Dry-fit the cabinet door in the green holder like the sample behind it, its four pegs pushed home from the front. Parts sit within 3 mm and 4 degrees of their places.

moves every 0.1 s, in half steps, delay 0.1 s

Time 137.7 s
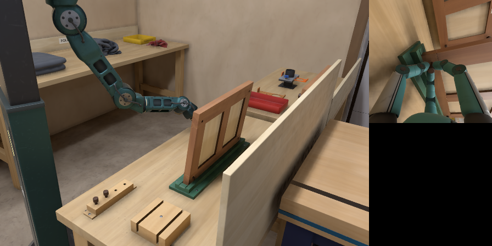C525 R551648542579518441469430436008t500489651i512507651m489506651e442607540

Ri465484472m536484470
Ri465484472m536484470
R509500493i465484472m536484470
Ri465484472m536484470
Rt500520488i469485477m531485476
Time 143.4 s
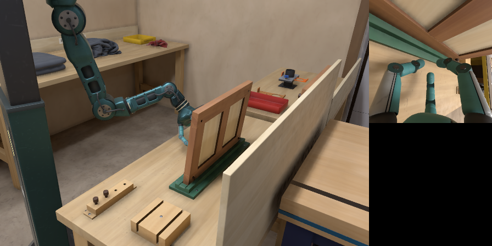C525 R512643509523563426424464446029t500477652i520512653m480511653e422616528

R426486412531548492500
R426484412529548492500
R424484410527546492500
R424486410525544492500
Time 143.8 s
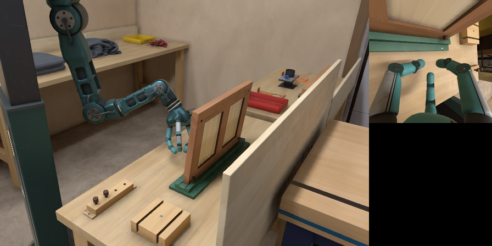C525 R496640491503578437407479469028t500477652i519511653m480511653e416617523

R424488412523544490500
R424488414521542489500
R422488414523542490500
R420488412525544490500
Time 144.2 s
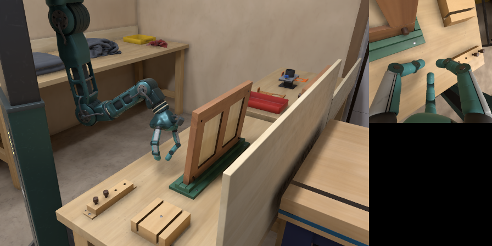C525 R479638474492588453401489496028t500477652i519511653m480511653e412618520

R420488414525546488500
R420486414527546486500
R418486416529546486500
R418484420531546484500
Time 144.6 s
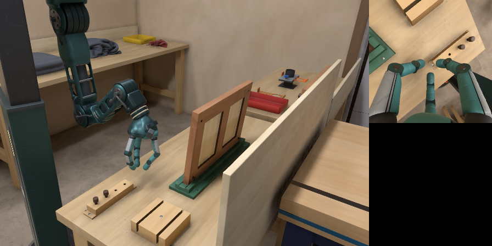C525 R462636456490596475404497527028t500477652i519511653m480511653e413617513

R417486426529544484500
R422494436525538484500
R437508451519528487500
R466526475511514493500
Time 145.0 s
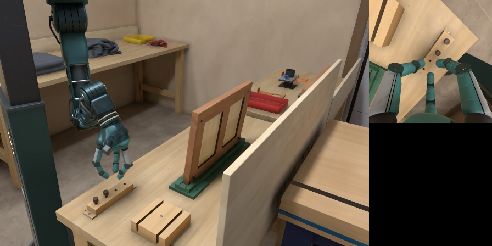C525 R446634443498600497416500554028t500477652i519511653m480511653e411615502

R490532493
hold
R502506502
hold
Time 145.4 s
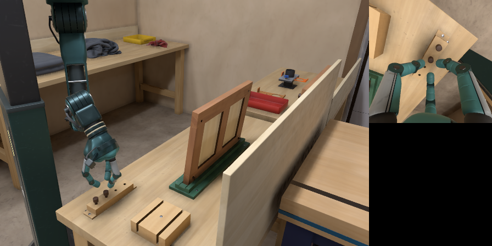C525 R443638441500600500417500556028t500477652i519511653m480511653e410615504

hold
R498520500500502500500
R498538500
R498544500
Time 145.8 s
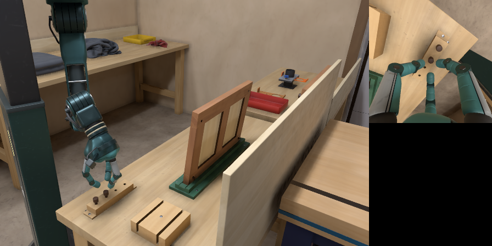C525 R443641441500600501418500557028t500477652i519511653m480511653e409616506

R498536500
R498522500
hold
hold
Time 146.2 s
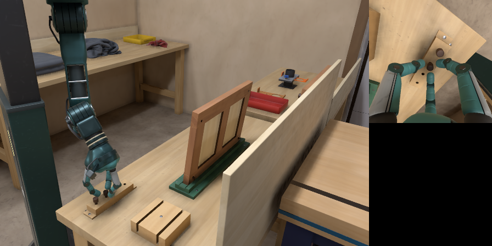C525 R443647441500600500418500557028t500477652i519511653m480511653e409616508

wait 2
Rt500502501i497498500m503498500
Rt500504500i495497500m505497500
Rt500505500
Rt500506500i495497500m505497500
Rt500505500i495497500m505497500
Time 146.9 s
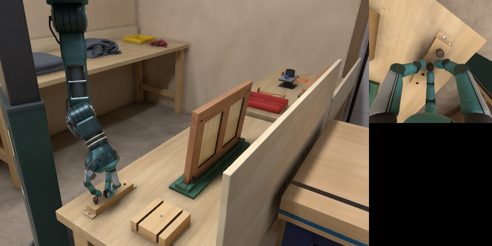C525 R443647441500600500418500557019t500482652i515509653m485509653e409616508

Rt500505500i495497500m505497500
Rt500505500i495497500m505497500
Rt500511494i486492491m514492491
Rt500521487i473484479m527484479
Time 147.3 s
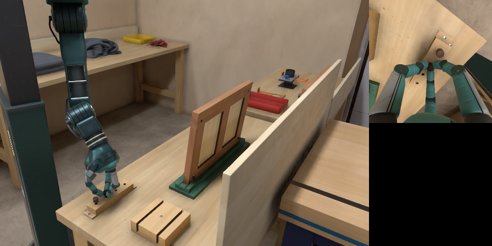C525 R443647441500600500418500557012t500485653i512507654m487507654e409616508

Rt500529479i464479466m536479466
Rt500528481i466480469m535480469
Rm534480469
hold
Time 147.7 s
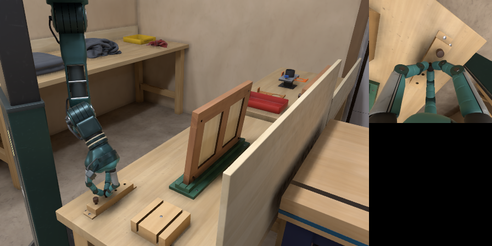C525 R443647441500600500418500557009t500487652i511506652m489506652e409616508

hold
R502474500
R502450500498498502500
R508442503491488509500
R513450509487476519500
